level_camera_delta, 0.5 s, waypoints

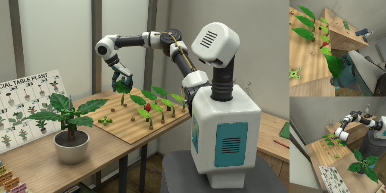R -75 585 1411, -7 99 -15, 97 10 21, 37, tips 15 11 124, 15 81 125, 6 44 65, -10 42 57, -22 41 52. Base. Camera 823, 2 40 92, 100 -6 0

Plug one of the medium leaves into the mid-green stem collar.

R507432376496563493484t500508500i500493500m500500500r500499501l500500501 B500500500
